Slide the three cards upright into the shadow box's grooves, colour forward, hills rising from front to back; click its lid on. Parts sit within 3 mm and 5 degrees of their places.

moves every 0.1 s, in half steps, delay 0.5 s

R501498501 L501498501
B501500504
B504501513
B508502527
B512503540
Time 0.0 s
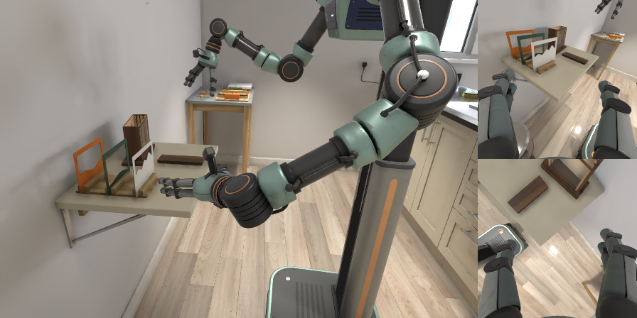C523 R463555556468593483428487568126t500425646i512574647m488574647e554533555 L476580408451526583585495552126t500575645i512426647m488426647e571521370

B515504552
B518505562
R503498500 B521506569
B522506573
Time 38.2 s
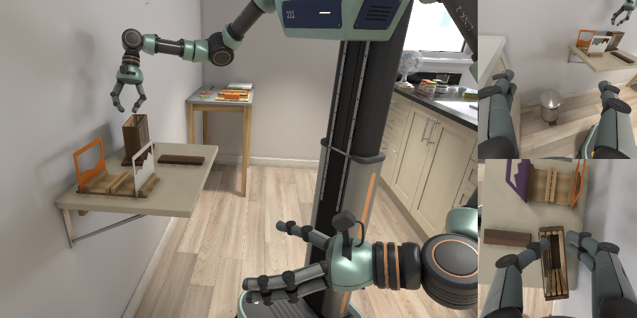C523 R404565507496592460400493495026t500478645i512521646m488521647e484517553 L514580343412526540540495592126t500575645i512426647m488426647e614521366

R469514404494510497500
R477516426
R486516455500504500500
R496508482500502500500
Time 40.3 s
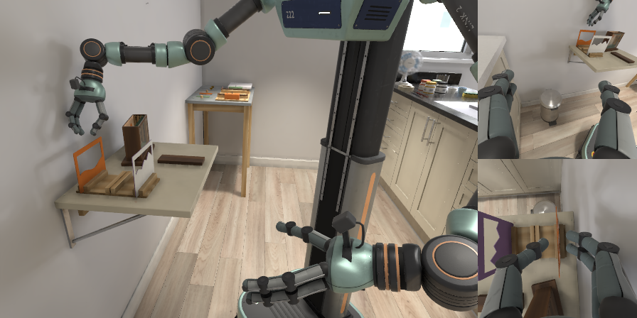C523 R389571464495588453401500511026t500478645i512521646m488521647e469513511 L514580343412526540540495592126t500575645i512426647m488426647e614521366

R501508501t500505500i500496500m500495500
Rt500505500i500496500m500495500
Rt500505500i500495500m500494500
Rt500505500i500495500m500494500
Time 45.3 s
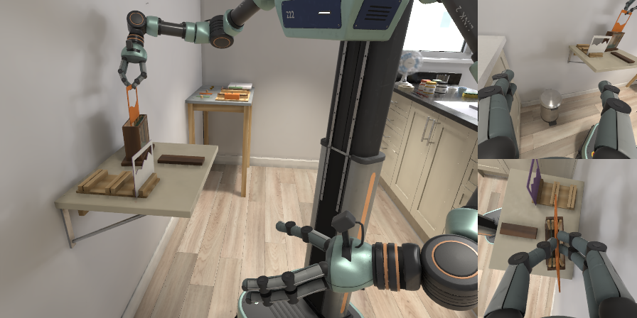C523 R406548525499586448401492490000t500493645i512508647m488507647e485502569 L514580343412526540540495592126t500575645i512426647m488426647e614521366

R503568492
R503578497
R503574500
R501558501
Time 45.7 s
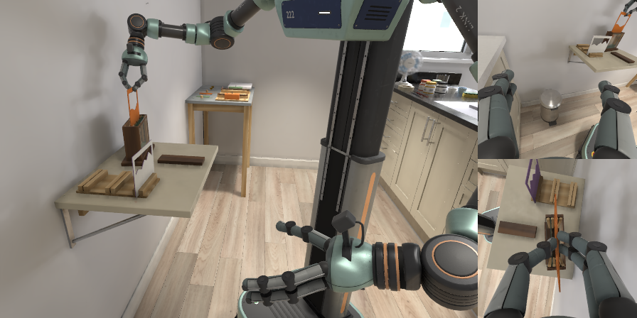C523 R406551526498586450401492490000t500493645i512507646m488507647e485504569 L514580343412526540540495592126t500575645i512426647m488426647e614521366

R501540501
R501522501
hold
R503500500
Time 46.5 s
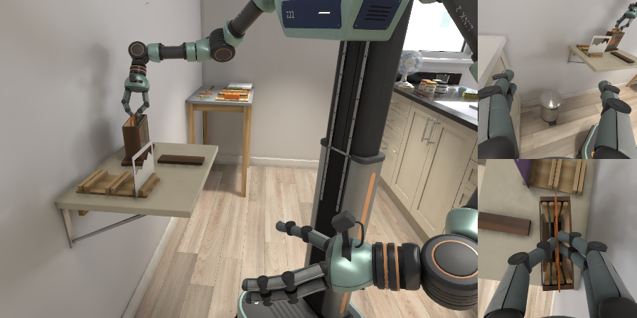C523 R406575524498588452401492490000t500493645i512508646m488506647e486514559 L514580343412526540540495592126t500575645i512426647m488426647e614521366

R501494501t500499500i500501500m500501500
R501494501t500498500i500502500m500502500
Rt500497500i500503500m500504500
R503490500t500496500i500504500m500504500
R503462500t500488500i500512500m500512500
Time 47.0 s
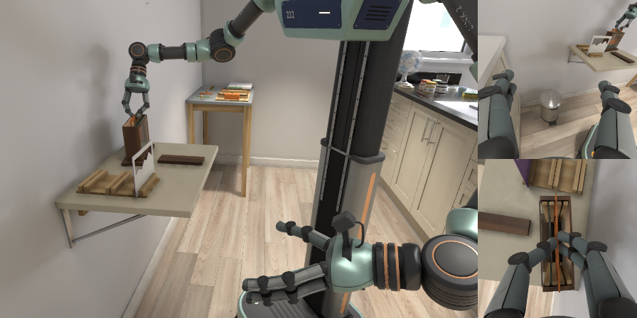C523 R406575524498588452401492490000t500493645i512508646m488506647e486514559 L514580343412526540540495592126t500575645i512426647m488426647e614521366

R501434501i500510500m500511500
R503422503
R504428501
R503454500
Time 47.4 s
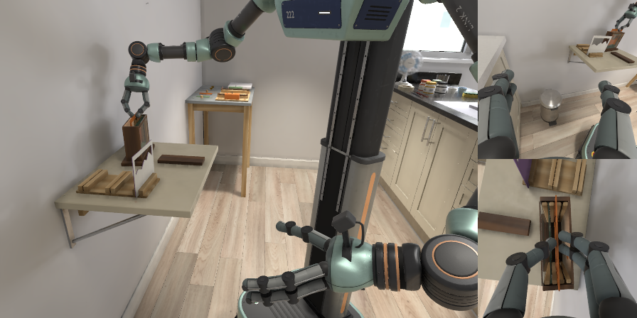C523 R406574524498588452401492490003t500490646i512510646m488509647e486514559 L514580343412526540540495592126t500575645i512426647m488426647e614521366

Rt500499500
hold
hold
hold
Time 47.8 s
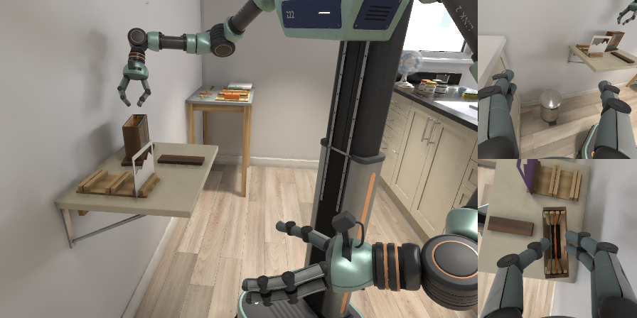C523 R406561524498588453401492490024t500479646i512520646m488520647e486510564 L514580343412526540540495592126t500575645i512426647m488426647e614521366

hold
B496500504
B484498517
B469495534
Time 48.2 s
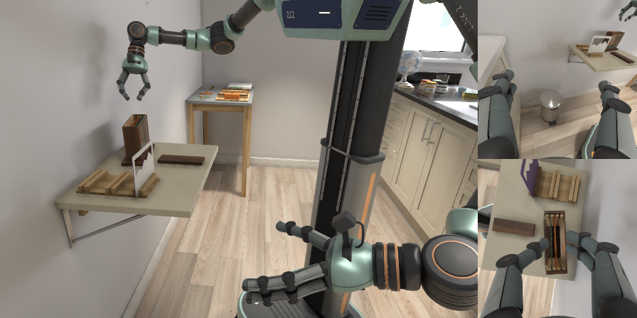C523 R406557524498588452401492490026t500478646i512521646m488521647e486508566 L514580343412526540540495592126t500575645i512426647m488426647e614521366

B456493548
R516490510 B448492556
B446492558
B452492552
B464494540
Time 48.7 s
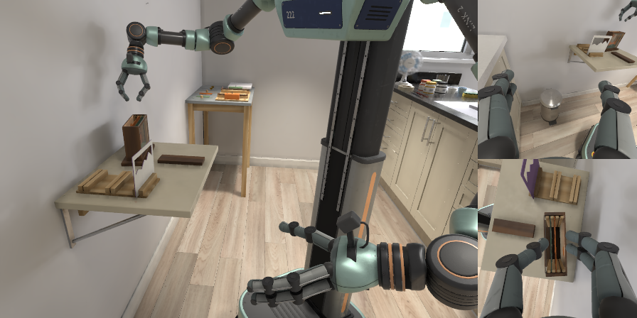C523 R406558522499588452401492488026t500478646i512521646m488521647e486507565 L518581343411526538538494592126t500575645i512426647m488426647e618521368

B481497522
hold
hold
R496502493501500499500
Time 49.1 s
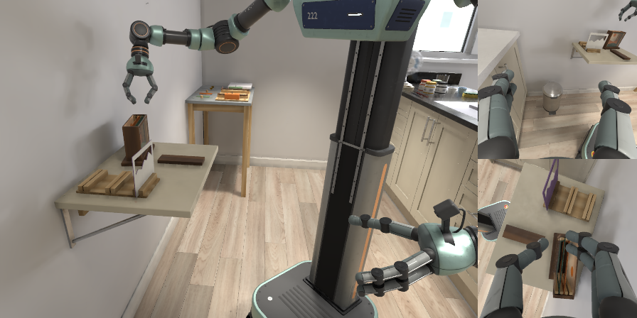C523 R419557509506588453404492473026t500478646i512521646m488521647e489507564 L558580349406525524523495597126t500575645i512426647m488426647e651521389

hold
hold
hold
hold
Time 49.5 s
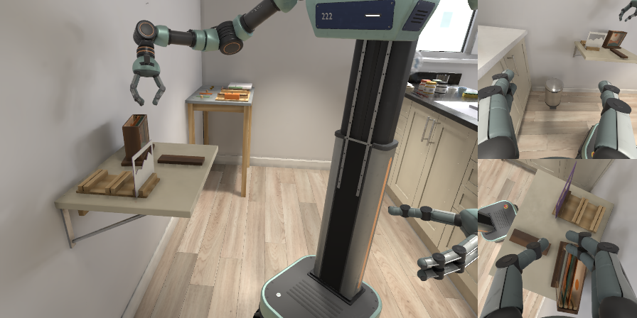C523 R425557503510588453407491465026t500478646i512521646m488521647e491508562 L575579355405525516515495599126t500575645i512426647m488426647e664521401

hold
hold
hold
R504494484501482501500
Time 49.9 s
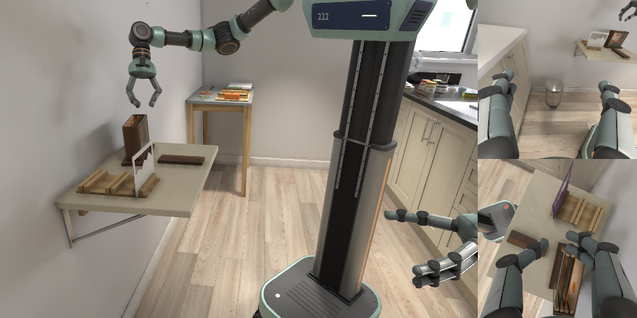C523 R423558501510588454407493465026t500478646i512521646m488521647e490507562 L573580353405526517516495599126t500575645i512426647m488426647e664521401

R508490469504460501500
R508494449506436503500
R508500438506416503500
R510500434507404504500
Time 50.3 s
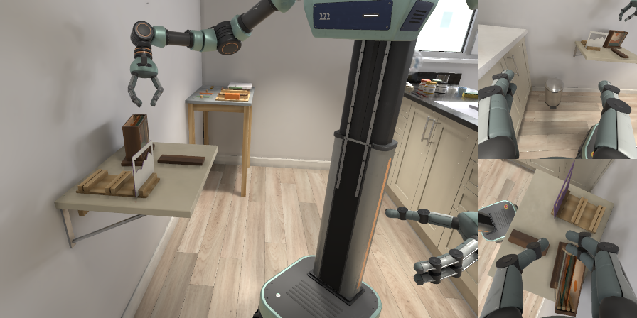C523 R423558502510588453407492465026t500478646i512521646m488521647e490508562 L574580354405526516516495599126t500575645i512426647m488426647e664521401

R510500439506404506500
R507502450504412501500
R508504460504420499500
R511504460504416504500
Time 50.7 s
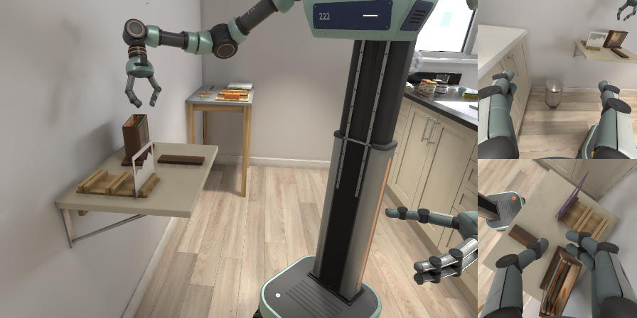C523 R425557496521589460420492441026t500478646i512521646m488521647e486511548 L574580354405526516516495599126t500575645i512426647m488426647e664521401

R513506456501408513500
R513508450499404516500
R511510452497404514500
R513512453497404511500
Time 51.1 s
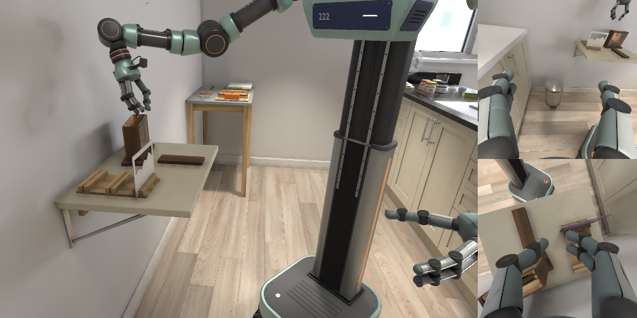C523 R426558483539591484474494404026t500478646i512521646m488521647e479505519 L574580354405526516516495599126t500575645i512426647m488426647e664521401

R514518452497404508500
R514526449496402507500
R514534452494410506500
R510538465496432504500
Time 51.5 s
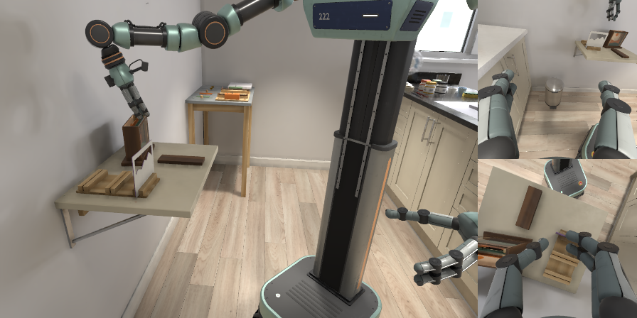C523 R428560474535593511539496408026t500478646i512521646m488521647e480500502 L574580354405526516516495599126t500575645i512426647m488426647e664521401

R506534483497460503500
R504522496
R501508501497496500500
hold
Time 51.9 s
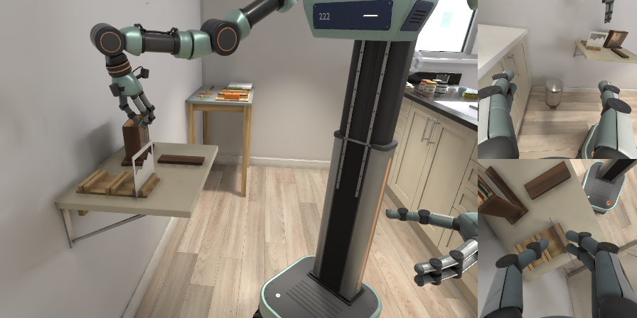C523 R430564463515595527590499456026t500478646i512521646m488521647e488506492 L574580354405526516516495599126t500575645i512426647m488426647e664521401

R500498503500500500500
hold
hold
R501498504
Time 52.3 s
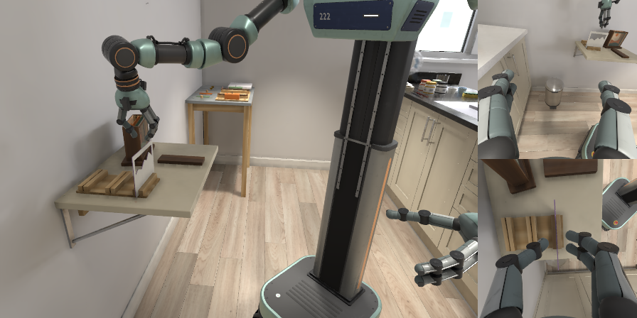C523 R431571458503596528599500489026t500478646i512521646m488521647e493510489 L574580354405526516516495599126t500575645i512426647m488426647e664521401

hold
R501500504t500505500i500496500m500495500
R500512506
R501526507t500506500i500496500m500494500
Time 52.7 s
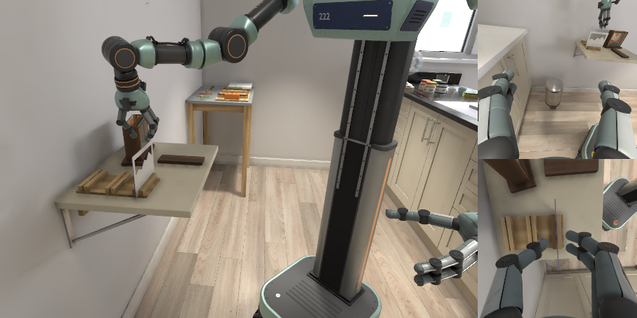C523 R431571458503596528599500490026t500478646i512521646m488521647e493510489 L574580354405526516516495599126t500575645i512426647m488426647e664521401

R501538507t500506500i500496500m500494500
R501544504499500501500t500505500i500496500m500494500
R500534503t500505500i500496500m500494500
R501520501t500505500i500496500m500494500
R501508501t500505500i500496500m500494500
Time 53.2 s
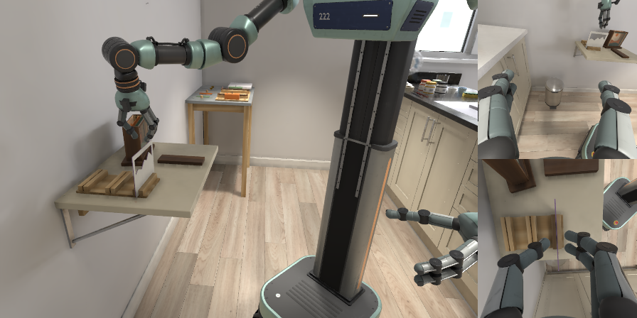C523 R431572458503596528599500490020t500481646i512518646m488518647e493510490 L574580354405526516516495599126t500575645i512426647m488426647e664521401

R501502504t500505500i500496501m500494500
Rt500505499i500495500
Rt500500499i500495500m500499499
Rt500502499i500499499m500496498
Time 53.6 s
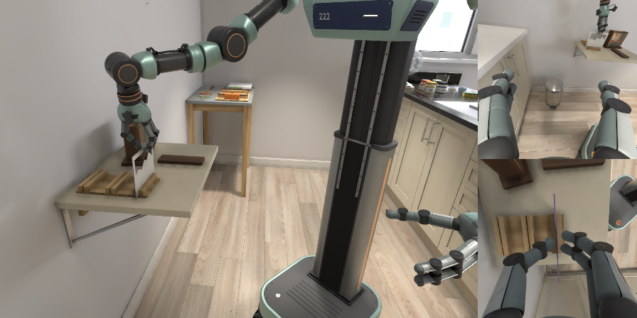C523 R431581459503596528599500490008t500487646i512514646m488511647e492509489 L574580354405526516516495599126t500575645i512426647m488426647e664521401

Rt500507497i500497498m500493497
Rt500511495i500495497m500491496
Rt500513494i500493497m500489495
R501498504t500512495
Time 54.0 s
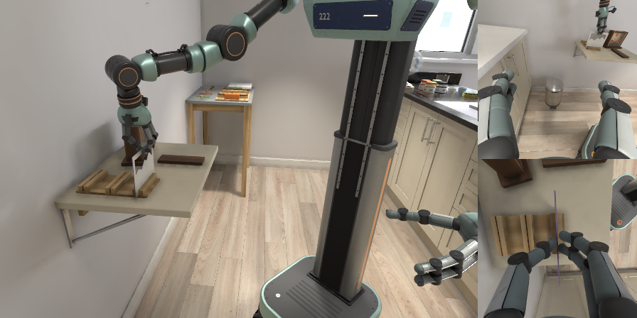C523 R431582458503596527599500490000t500492646i512510647m488507648e492508489 L574580354405526516516495599126t500575645i512426647m488426647e664521401

Rt500511495
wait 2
R501490504
R501480504
R501466504
R501452504500502500500
R499438507500510500500
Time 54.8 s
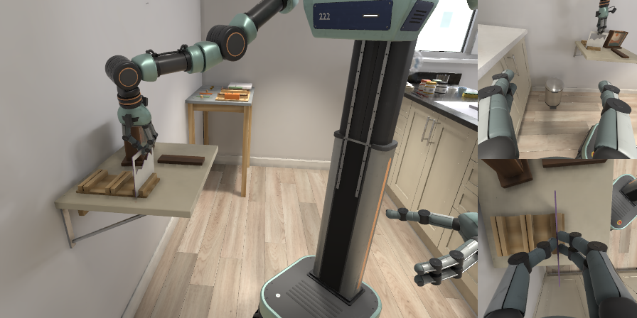C523 R431582459503596527599500490000t500493645i512507646m488507647e492509489 L574580354405526516516495599126t500575645i512426647m488426647e664521401

R496428513501524499500
R489420525500548497500
R483418540501570496500
R476428550507580490500
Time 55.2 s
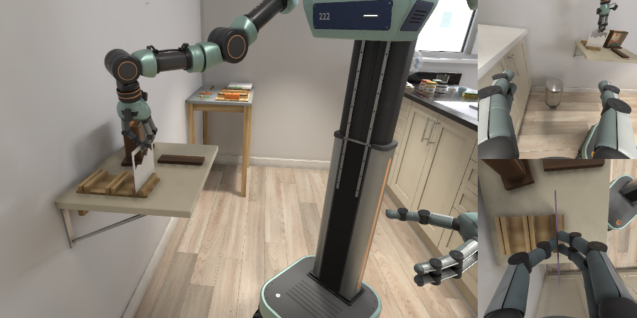C523 R431577459502596527599500489000t500493645i512508646m488506647e493510490 L574580354405526516516495599126t500575645i512426647m488426647e664521401

R475442554511582486500
R475454557510582487500
R476460561508586492500
R476466564506586494500
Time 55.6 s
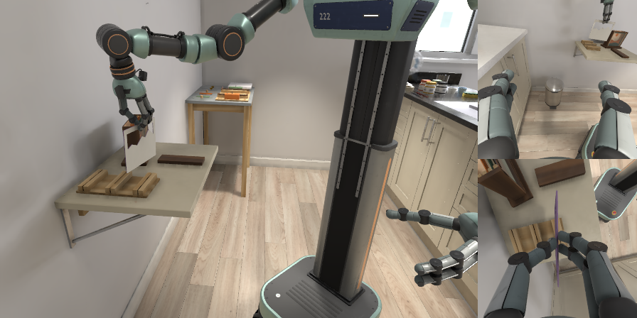C523 R429562462510596526594500465000t500493645i512508646m488506647e490508492 L574580354405526517516495599126t500575645i512426647m488426647e664521401

R476468566507586496500
R476474569507586496500
R477478568507586496500
R476482569508586494500
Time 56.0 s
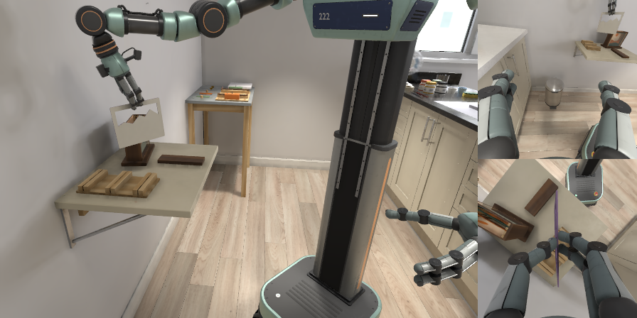C523 R424550473533593519556497417000t500493645i512508646m488506647e478492496 L574580354405526516516495599126t500575645i512426647m488426647e664521401

R476486566508582494500
R483488551506566500500
R494494534501544507500
R500496525500532511500
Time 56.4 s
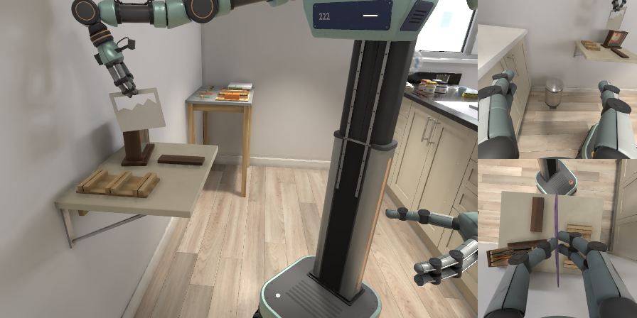C523 R418544486542591499495501400000t500493645i512508646m488506647e471483506 L574580354405526516516495599126t500575645i512426647m488426647e664521401

R499494524501530516500
R497494525501534521500
R493494538501546518500
R483494559500568508500
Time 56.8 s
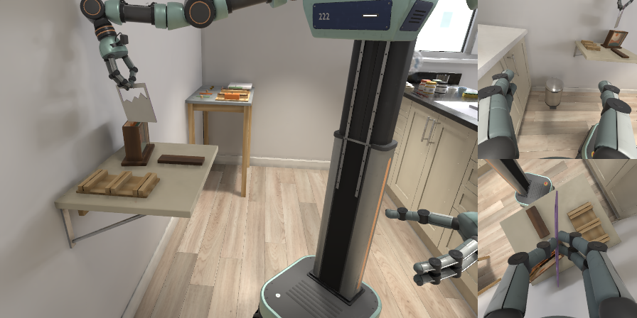C523 R413542497538591481445505416000t500493645i512508646m488506647e469485520 L574580354405526516516495599126t500575645i512426647m488426647e664521401

R473496578497580503500
R468502589499580501500
R470506581499564501500
R479512558499538501500
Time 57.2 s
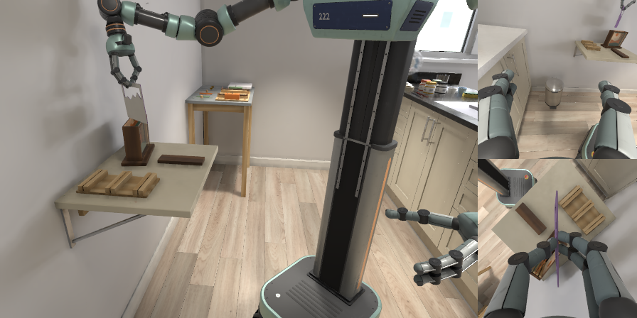C523 R412542503520595475426498432000t500493645i512508646m488506647e475499535 L574580354405526517516495599126t500575645i512426647m488426647e664521401

R489510531500514500500
hold
R501498501
hold
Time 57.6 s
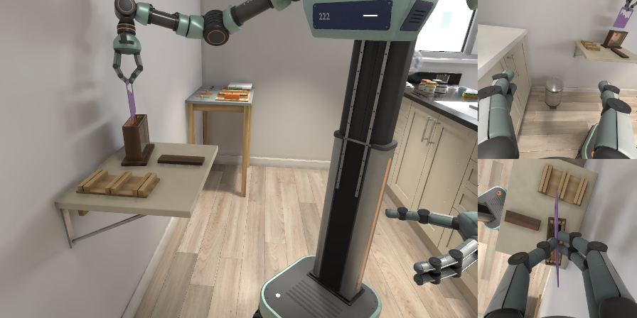C523 R405542519502595469402496482000t500493645i512508646m488506647e480499554 L574580354405526516516495599126t500575645i512426647m488426647e664521401

hold
R503498503
hold
hold
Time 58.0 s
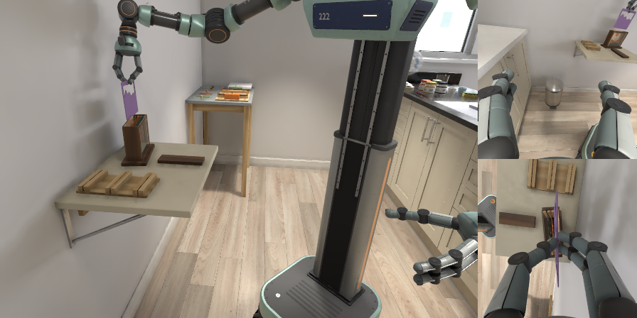C523 R403544525498595468400496492000t500493645i512508646m488506647e481497559 L574580354405526516516495599126t500575645i512426647m488426647e664521401

hold
hold
hold
R504496499
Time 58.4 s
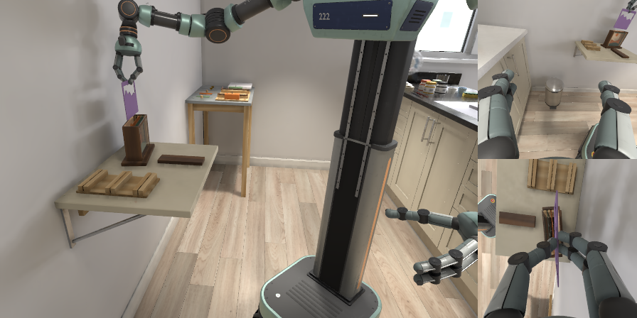C523 R403544525498595468400495492000t500493645i512508646m488506647e482497559 L574580354405526516516495599126t500575645i512426647m488426647e664521401

R506496497
hold
hold
hold
R500502500499496504500
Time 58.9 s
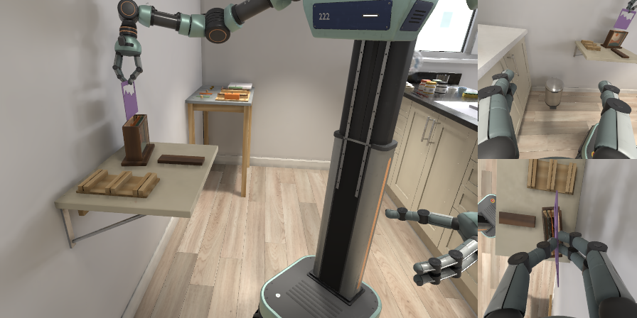C523 R403544525498595468400495492000t500493645i512508646m488506647e481497559 L574580354405526516516495599126t500575645i512426647m488426647e664521401

R499506499496492507500
R500508500497492506500
R501508501
R503510500
R503512500
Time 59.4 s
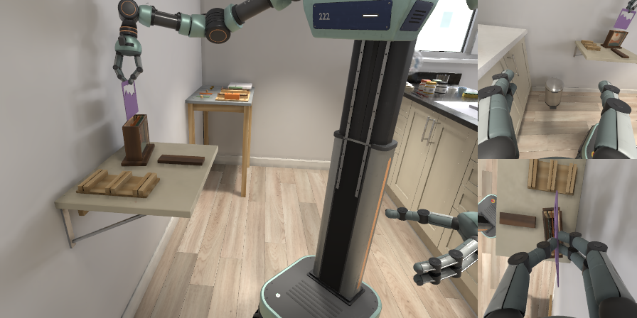C523 R403543524498595468400496492000t500493645i512508646m488506647e482497559 L574580354405526516516495599126t500575645i512426647m488426647e664521401

R503508503
R503506506
R503510503
R503518500501500501500
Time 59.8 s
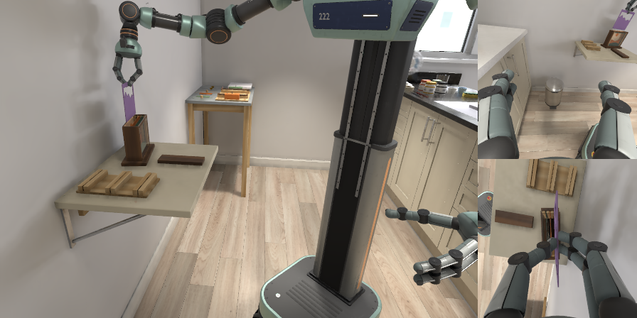C523 R402545524496594467401492488000t500493645i512508646m488506647e482498560 L574580354405526516516495599126t500575645i512426647m488426647e664521401

R504536493504500501500
R504554490507500501500
R503570492506500500500
R501582496
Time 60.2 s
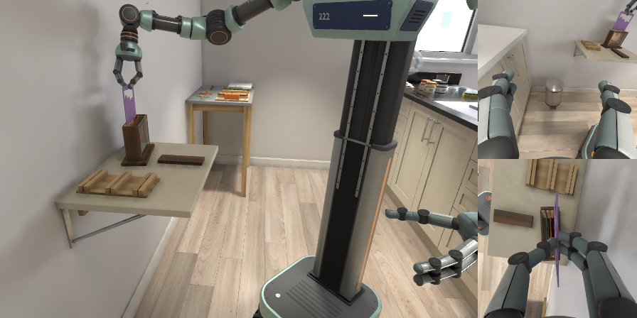C523 R402548524497594467401492488000t500493645i512508646m488506647e482498559 L574580354405526516516495599126t500575645i512426647m488426647e664521401

R501578499
R503560500
R503540500
R503520500
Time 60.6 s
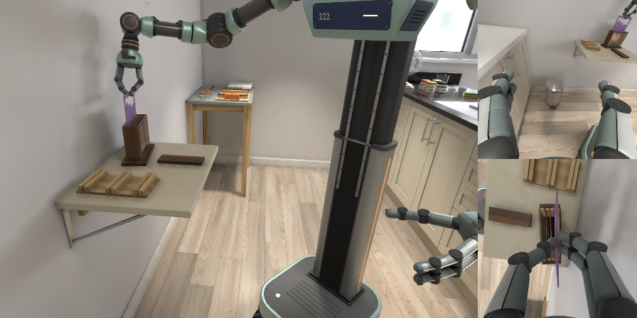C523 R403556523496595469401492487000t500493645i512508646m488506647e483502557 L574580354405526516516495599126t500575645i512426647m488426647e664521401

R503506500
hold
hold
Rt500508496i500494498m500493497
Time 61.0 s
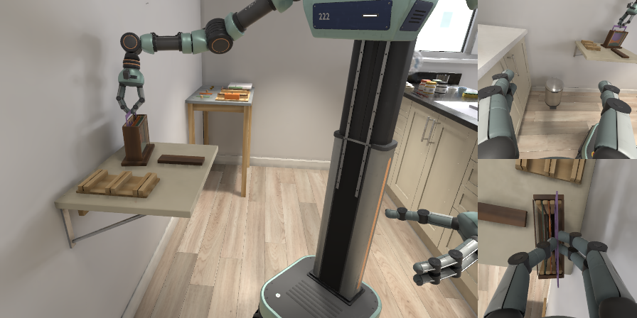C523 R403572523497595470401492487000t500493645i512508646m488506647e483506550 L574580354405526516516495599126t500575645i512426647m488426647e664521401

R503496500t500503499i500498499m500497499
R503494500t500499500i500501500m500501500
Rt500498500i500502500m500502500
R503494500t500497500i500503500m500503500
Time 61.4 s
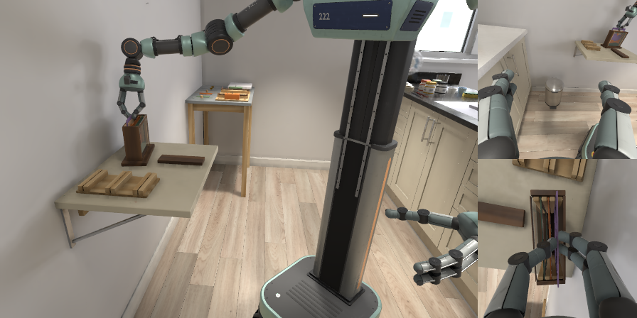C523 R403575523496595471401492487000t500493645i512508646m488506647e483507549 L574580354405526516516495599126t500575645i512426647m488426647e664521401

R503490500t500496500i500504500m500504500
R501476501t500488500i500512500m500512500
R501462501t500489500i500510500m500512500
R503454503
R503456503
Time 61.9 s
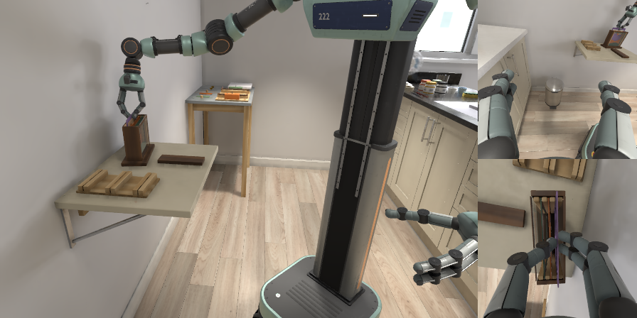C523 R403574523496595471401492487001t500491646i512509647m488508647e483507549 L574580354405526516516495599126t500575645i512426647m488426647e664521401

R503472500
Rt500499500m500500499
hold
R501498501
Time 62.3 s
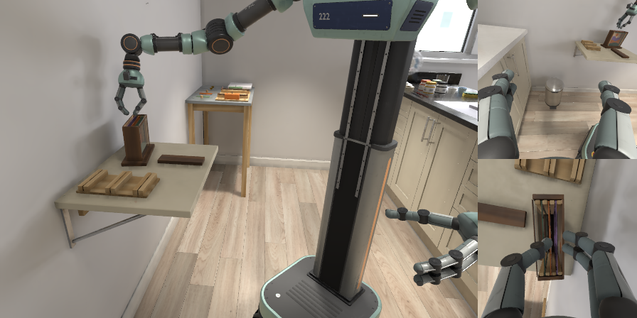C523 R403570523496596471401492487019t500481646i512518646m488517647e483506551 L574580354405526516516495599126t500575645i512426647m488426647e664521401

hold
hold
R503498503
R501498504
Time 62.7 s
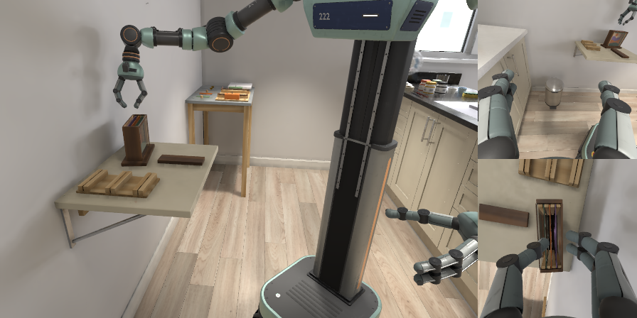C523 R403564523496596471401492487026t500478646i512521646m488521647e484505553 L574580354405526516516495599126t500575645i512426647m488426647e664521401

hold
hold
hold
R521494496501494501500t500492500i500508500m500509500
R544494490501482501500t500483500i500517500m500517500
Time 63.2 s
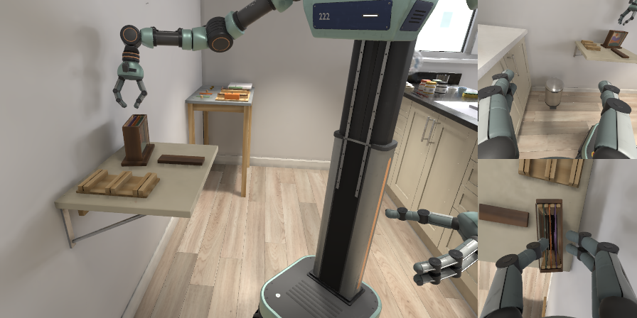C523 R403564523496595471401492487026t500478646i512521646m488521646e483504553 L574580354405526516516495599126t500575645i512426647m488426647e664521401

R574500483501464499500t500481500i500519500m500519500
R593510477503448497500
R602522474504436496500
R600532473506428497500
R596544472506422497500
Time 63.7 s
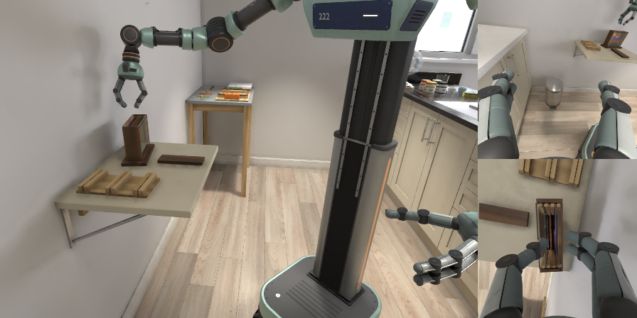C523 R404564523496596471401492486029t500476646i512522647m488522646e484505555 L574580354405526516516495599126t500575645i512426647m488426647e664521401

R588554474506422497500
R579566477506424500500
R569574482506430500500
R555588487506436500500
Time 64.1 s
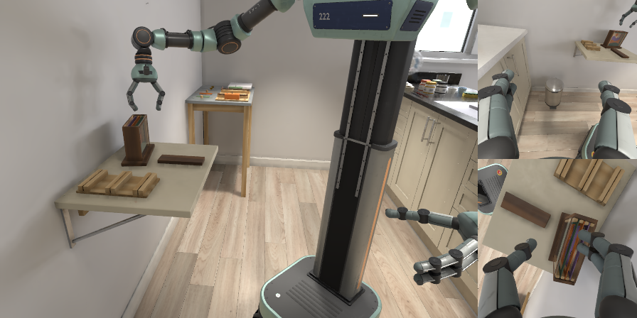C523 R422567518507596474412494453065t500458646i512540647m488540646e491508563 L574580354405526516516495599126t500575645i512426647m488426647e664521401

R538592490504446501500
R520572494501466501500
R507548499500484500500
R501524501500494500500
